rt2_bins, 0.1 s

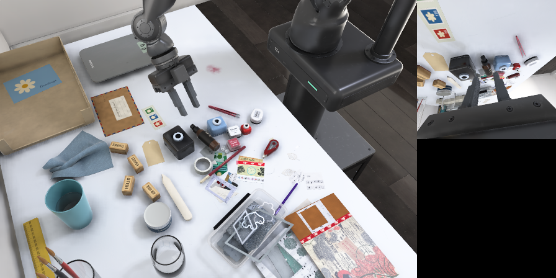R 513 73 85, -15 55 -82, -97 -25 0, 32. Camera 757 637 772, -28 -53 -80, -88 47 0

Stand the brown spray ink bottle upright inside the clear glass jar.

0 127 131 119 128 128 128 181
